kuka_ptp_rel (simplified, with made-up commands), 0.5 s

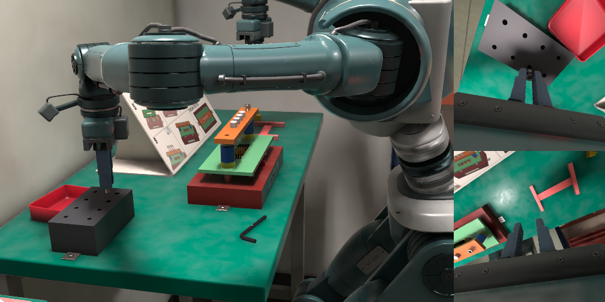R joints 90 79 -70 126 103 -106 -117, 331 -322 199, 0 2 -100, -24 -97 -2, 24. L joints 97 47 -101 97 -86 84 69, 484 227 98, 1 1 -100, 33 -94 0, 12. Torso joints 336. Base. Camera 38 1051 456, 25 -91 -32, -97 -25 -3

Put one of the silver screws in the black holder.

R: PTP_REL {A1 -0.18, A2 0.77, A3 0.09, A4 -0.61, A5 -0.41, A6 -0.18, A7 1.04}
L: PTP_REL {A1 -0.52, A2 -0.06, A3 -0.24, A4 -0.31, A5 -0.40, A6 -0.54, A7 -0.21}
L: GRIP(0.0)
